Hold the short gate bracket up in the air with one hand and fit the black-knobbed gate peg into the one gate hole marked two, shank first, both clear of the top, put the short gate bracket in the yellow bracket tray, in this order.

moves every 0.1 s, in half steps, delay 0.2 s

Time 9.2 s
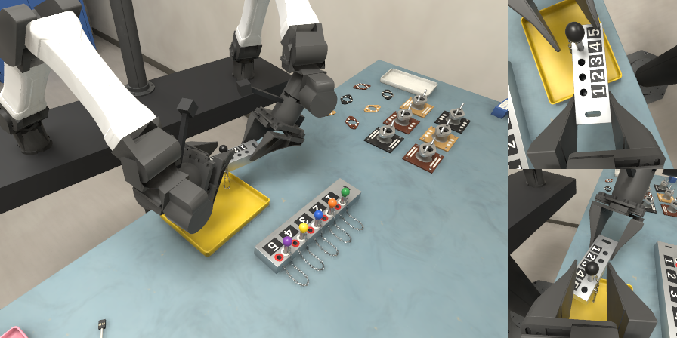C543 R493610382546547576584505446039 L503618388457586472441496581040

hold
hold
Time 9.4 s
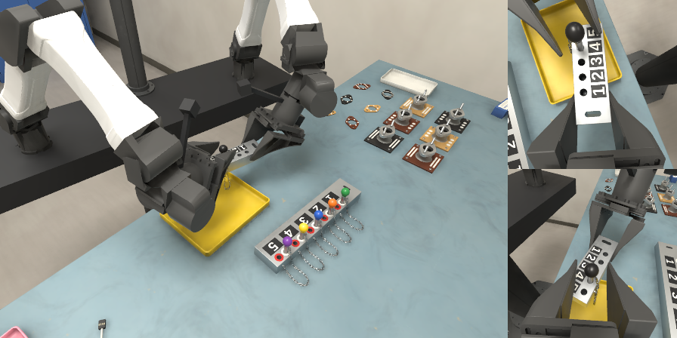C543 R493610383546547576584505446039 L503618388457586472441496581040

R501500502500500500490
R501500502500500500461
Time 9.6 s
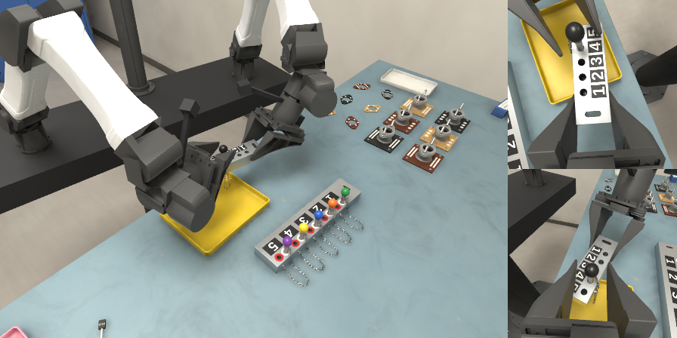C543 R493610383546547576584505446039 L503618388457586472441496581040

hold
hold
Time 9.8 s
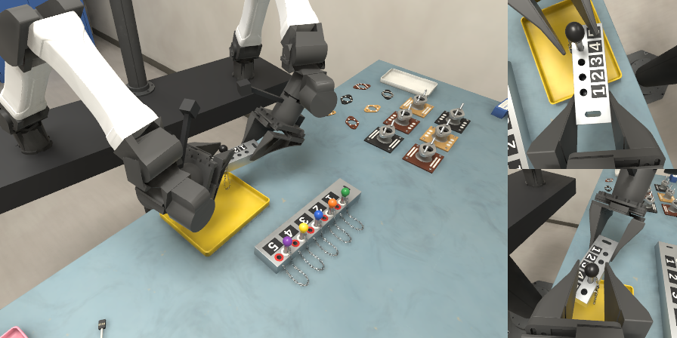C543 R493610383546547576584505446017 L503618388457586472441496581040

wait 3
R498488501
R498478501
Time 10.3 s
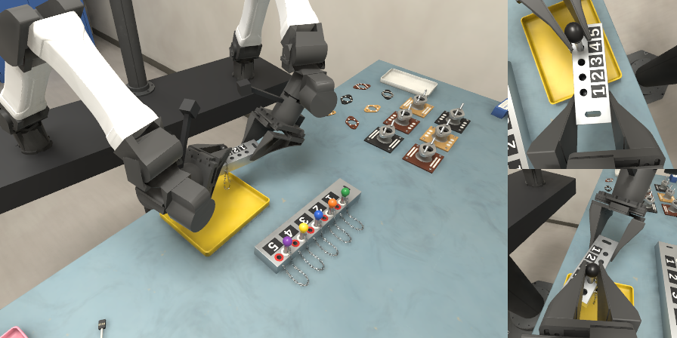C543 R493610383546547576584505446016 L503618388457586472441496581040

R498468501
R498462501
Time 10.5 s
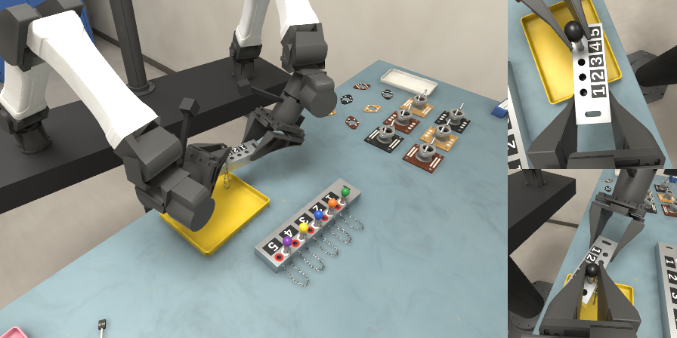C543 R493608383546547576584505446016 L503618388457586472441496581040

R498462501
R501468502
